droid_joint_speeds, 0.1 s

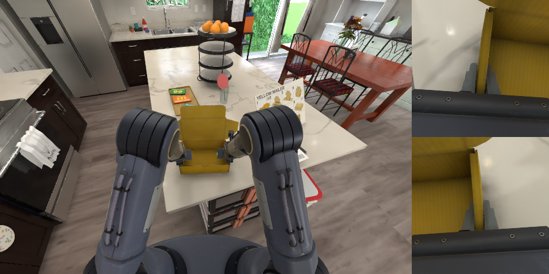R joints -40 50 -36 108 10 3 4, 548 -109 28, 52 2 -86, 3 -100 0, 9. L joints -44 51 -42 111 34 2 -12, 534 125 27, 51 4 -86, 8 -100 1, 12. Torso joints 582. Base. Head 0 46. Camera 53 -1 682, 70 0 -72, 0 -100 0

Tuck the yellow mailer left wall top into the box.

[0.00, 0.00, 0.00, 0.01, 0.00, -0.01, 0.00, 0.93, -0.01, -0.03, -0.03, 0.00, -0.01, 0.02, -0.01, 0.99, 0.001, 0.000, 0.000, 0.00, 0.00, 0.00]
